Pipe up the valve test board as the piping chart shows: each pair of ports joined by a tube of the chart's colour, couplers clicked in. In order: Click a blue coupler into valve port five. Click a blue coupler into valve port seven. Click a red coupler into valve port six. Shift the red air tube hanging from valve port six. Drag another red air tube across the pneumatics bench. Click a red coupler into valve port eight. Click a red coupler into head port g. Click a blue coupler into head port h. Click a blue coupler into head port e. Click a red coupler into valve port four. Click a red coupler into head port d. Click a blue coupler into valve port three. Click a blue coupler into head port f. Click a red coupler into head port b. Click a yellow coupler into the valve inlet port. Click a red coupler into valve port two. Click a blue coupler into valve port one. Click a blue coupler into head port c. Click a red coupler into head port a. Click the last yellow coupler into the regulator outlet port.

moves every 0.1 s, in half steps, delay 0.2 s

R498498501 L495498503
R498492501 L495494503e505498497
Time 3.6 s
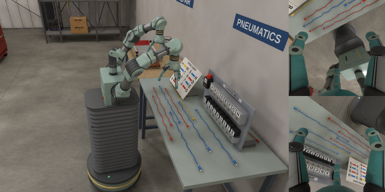C531 R545664571500600500473500596142t500418647i571541647m429541647e484632548 L527652665500600500528500404142t500582647i571459647m429459647e474630695

R498480501e506484502 L496482501e505486497
R495464503e504466501 L496466501e505470497
R495446503e503450505 L496448501e503454490
R495430503e503440511 L497432503e501446477
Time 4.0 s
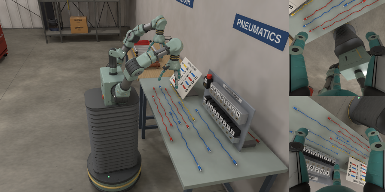C531 R545662571500600500473500596142t500418647i571541647m429541647e484630549 L526650665500600500528500404142t500582647i571459647m429459647e474628695

R496430501e503438509 L497432503e502444480
R498432501e506440508 L497432503e503444484
R498438501e505442504 L496438501e504444493
R498438501e506442502 L496440501e504444495
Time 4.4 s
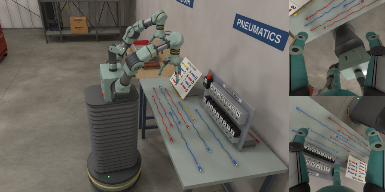C531 R545652571500600500473500596142t500418647i571541647m429541647e484620550 L526640665500600500528500404142t500582647i571459647m429459647e474619693

R498440501e506442502 L498442501e505444497
R496440501e504442499 L495442503e504444499
R495446503e506446495 L495448503e507444511
R495460503e505456489 L495460503e508452521
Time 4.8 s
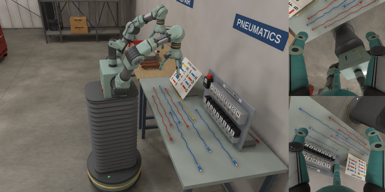C531 R545643571500600500473500596142t500418647i571541647m429541647e484611550 L527630665500600500528500404142t500582647i571459647m429459647e474609692

hold
hold
hold
hold
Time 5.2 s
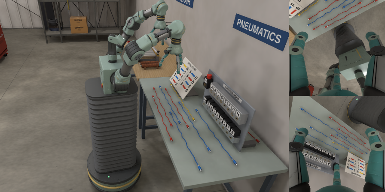C531 R545638571500600500473500596142t500418647i571541647m429541647e484606548 L527625665500600500528500404142t500582647i571459647m429459647e474603695

hold
hold
B500499500
B501494499
R498496501 B502486499
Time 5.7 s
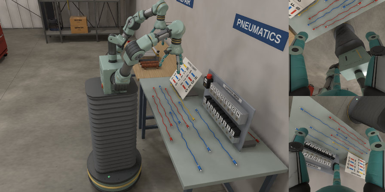C531 R545638571500600500473500596142t500418647i571541647m429541647e484606548 L527626665500600500528500404142t500582647i571459647m429459647e474603695

B503477498
B504469497
B505461496
B505454496
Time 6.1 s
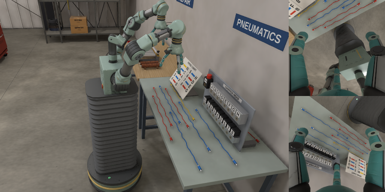C531 R547637567500600500473500596142t500418647i571541647m429541647e487606540 L529626660500600499527499404142t500582647i571459647m429459647e478603687

B506449495
B506445494
B507441494
B507438494
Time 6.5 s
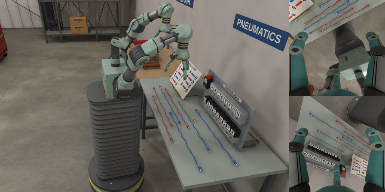C531 R554638543500600500475500597142t500418647i571541647m429541647e493606521 L538626636500600500526500403142t500582647i571459647m429459647e486603668

B508436494
B508436494
B508437494
B507439494
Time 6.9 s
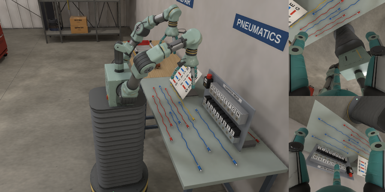C531 R563638517500600500476500597142t500418647i571541647m429541647e501606496 L548626611500600500524500403142t500582647i571459647m429459647e497603643

B507442494
B506446495
B506451495
B505457496
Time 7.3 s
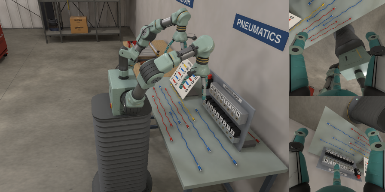C531 R569638495500600500478500597142t500418647i571541647m429541647e507605473 L556625589500600500523500403142t500582647i571459647m429459647e506603620

B505464496
B503472497
B503480498
B502488499
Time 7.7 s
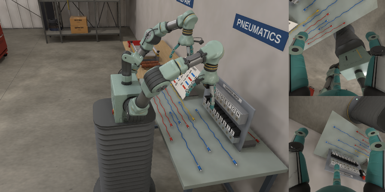C531 R574638478500600500479500598142t500418647i571541647m429541647e512605458 L562625572500600500521500402142t500582647i571459647m429459647e511603606

hold
hold
hold
hold
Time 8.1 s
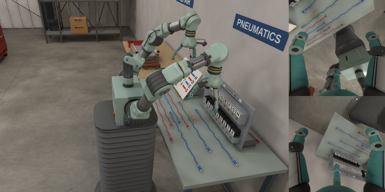C531 R575638474500600500479500598142t500418647i571541647m429541647e512605455 L563625568500600500521500402142t500582647i571459647m429459647e513603603

hold
hold
hold
hold
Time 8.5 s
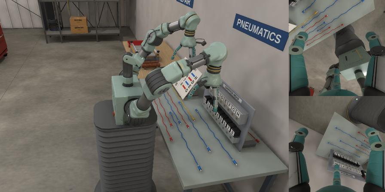C531 R575638474500600500479500598142t500418647i571541647m429541647e513606455 L563626568500600500521500402142t500582647i571459647m429459647e513603602

hold
hold
hold
hold
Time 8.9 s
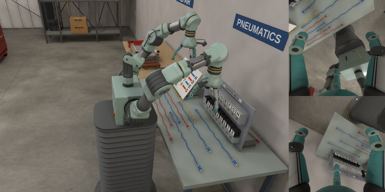C531 R575638474500600500479500598142t500418647i571541647m429541647e513606455 L563626568500600500521500402142t500582647i571459647m429459647e513603602

hold
R507520498t500507500i494497500m506497500e521520479 L505522497t500493500i494503500m506503500
R515540492t500512500i490494500m510494500e529534461 L518546497500502500500t500488500i489506500m511506500
R508550459499498496500t500511500i490494500m510494500e513546437 L544572505499510502500t500489500i490506500m510506500
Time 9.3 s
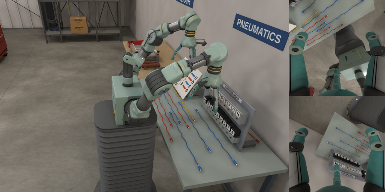C531 R575638474500600500479500598142t500419647i570541647m430541647e513606455 L563626568500600500521500402142t500582647i571459647m429459647e513603602

R493544420498498491500t500509499i491495499m509495499e481546425 L571586513497518503500t500491500i491506500m509506500
R474536386498496487500t500506500i491495500m509495500e453550415 L590596519494526505500t500494500i491506500m509506500
R460536369498494487500t500505500i490494500m510494500 L592602519492528506500t500495500i490505500m510505500
R455542365498492487500t500505500i490494500m510494500 L591606517488530505500t500495500i490505500m510505500
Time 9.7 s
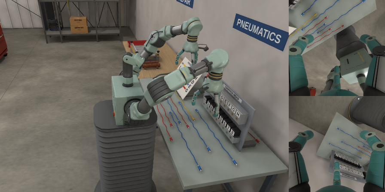C531 R577645467502600500478501598117t500433647i557533647m443533647e511613444 L571637569498600500516500401117t500567647i558467647m442467647e522610608

R454552369497488489500t500507500i490494500m510494500 L588610512486528504500t500493500i490505500m510505500
R458566377497484489500t500508500i490494500m510494500 L586614507483528501500t500492500i490506500m510506500
R464578385497480489500t500508500i490494500m510494500 L584618500481524501500t500492500i490506500m510506500
R471594395497474489500t500508500i490494500m510494500 L579622495477522499500t500492500i490506500m510506500
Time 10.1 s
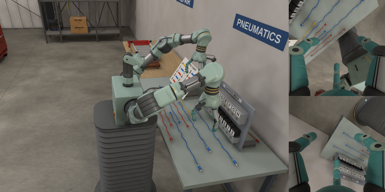C531 R570652445510600499474503597093t500441647i545526647m455526647e500624430 L585653571495600494500494400094t500560647i545473647m455473647e535621611

R480606406495468488500t500509500i489494500m510494500 L573624487475520499500t500492500i490506500m510506500
R493616427495462488500t500509500i489494500m511494500 L565626480471516498500t500492500i489506500m511506500
R505620449493456488500t500512500i489494500m511494500 L558628474470514497500t500489500i489506500m511507500
R518612476493452488500t500512500i490494500m511494500 L553628470468510497500t500488500i489507500m511507500
